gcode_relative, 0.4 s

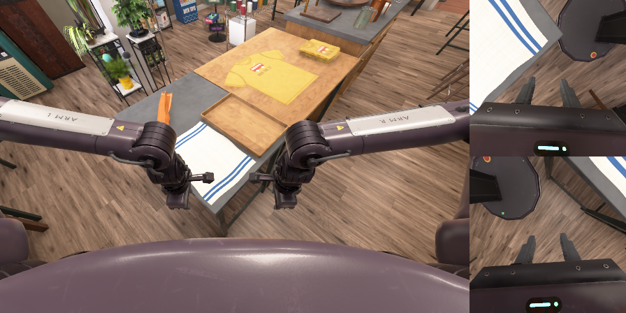R 314 -138 91, 0 1 -100, 100 1 0, 44. L 314 153 92, 0 1 -100, -100 -1 0, 44. Base. Head 0 57. Camera 126 -3 645, 54 0 -84, 0 -100 0

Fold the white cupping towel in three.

T1 G91 G1 X-0.9 Y1.8 Z0.6
T2 G91 G1 X-0.9 Y1.8 Z0.0
M100 (base) 4.8 -12.6 2.1
